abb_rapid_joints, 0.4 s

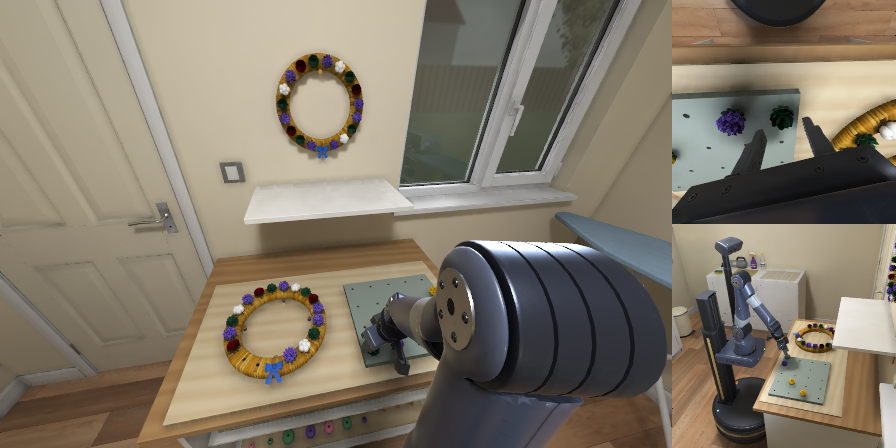R joints 13 13 124 21 27 -47, 387 -39 80, 32 10 -94, -28 96 0, 54. Torso joints 420. Base. Head -10 30. Camera 29 138 691, 85 -15 -50, -17 -98 0
MoveAbsJ [13.4,13.4,123.6,21.4,27.5,-47.3], vmax, fine, tool0;
g_MoveTo 53.6;
Set_torso [420.5];
Set_base [0.0,0.0,0.0];
Set_head [-10.0,30.0];

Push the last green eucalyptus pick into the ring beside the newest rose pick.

MoveAbsJ [13.2,17.6,124.7,25.9,22.5,-52.0], vmax, fine, tool0;
g_MoveTo 45.6;
Set_base [0.0,0.2,0.0];
